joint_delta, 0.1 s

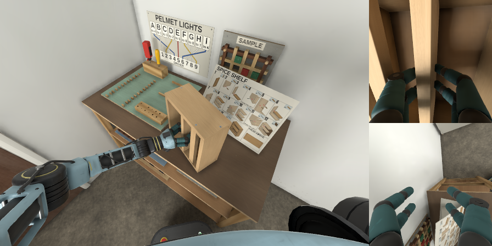R joints 117 112 -88 101 -113 101 33, 303 -670 400, 20 -35 -91, -57 72 -40, 62, tips 19 -39 131, 19 39 131, -19 39 131, -19 -39 131. L joints 52 19 -98 63 27 38 -60, 497 -106 149, 24 -97 -1, 97 24 0, 10, tips 19 12 130, 19 -14 131, -19 -14 131, -19 13 130. Torso joints 807. Base. Head -10 52. Camera 129 -17 700, 60 -11 -79, -17 -98 0

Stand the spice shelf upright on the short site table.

R501507503506500502499499t500500500i500500500m500500500r500500500 L560574507661536411485490t500465473i500550448m500549450r500453453 T501 B500500500 E499500
